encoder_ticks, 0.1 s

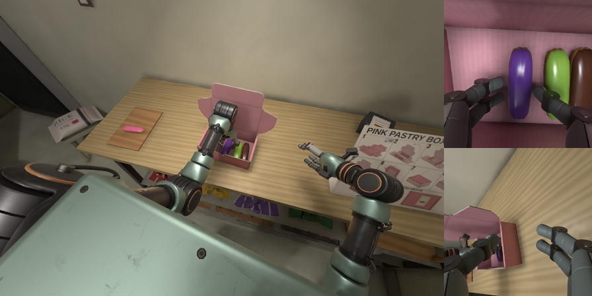R joints 4 2 119 35 -79 117, 545 -116 180, 59 55 -59, -7 -70 -71, 49, tips 0 -34 146, 12 32 146, -12 32 146. L joints 22 -6 84 -6 -101 95, 554 202 38, 9 1 -100, 8 -100 0, 38, tips 0 29 145, 12 -26 146, -12 -26 146. Torso joints 766. Base. Camera 119 29 696, 51 23 -83, 41 -91 0
2089,2067,3396,2447,1155,3381,49,0,-34,146,12,32,146,-12,32,146,2303,1985,3004,1982,899,3127,38,0,29,145,12,-26,146,-12,-26,146,766,0,0,2048

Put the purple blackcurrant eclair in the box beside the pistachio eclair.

2088,2066,3398,2447,1154,3381,50,0,-35,145,12,33,146,-12,33,146,2305,1986,3101,1981,827,3117,43,0,31,145,12,-29,146,-12,-30,147,766,0,0,2048
